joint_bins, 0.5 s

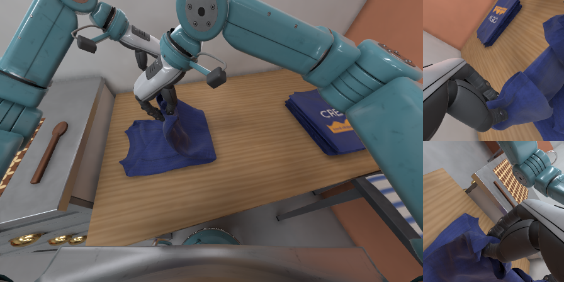R joints 101 7 -73 93 96 -70 -20, 424 116 1028, 13 3 -99, -24 97 0, 2, tips 15 38 125, 20 55 126, 3 55 125. L joints 87 34 -48 83 87 -87 -34, 587 159 1028, 13 3 -99, -25 97 0, 1, tips 15 -29 123, 21 -43 123, 4 -46 125. Torso joints 234. Base. Head 0 55. Camera 171 0 1277, 57 0 -82, 0 -100 0

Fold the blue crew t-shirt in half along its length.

124 123 125 125 123 133 130 0 128 128 128 128 128 128 128 128 128 121 135 130 132 130 129 124 0 128 128 128 128 128 128 128 128 128 128 128 128 128 128 128
